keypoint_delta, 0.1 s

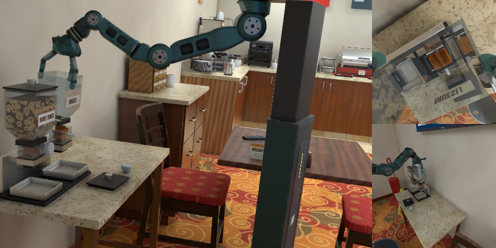R -437 211 1492, -18 98 4, 94 16 30, 121, tips 0 -70 153, 56 32 154, -62 36 154. Base. Camera 585, 2 22 97, 100 -8 0

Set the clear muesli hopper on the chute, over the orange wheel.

R494506504526510502501494493t499518502i484490500m522480501 B500500500
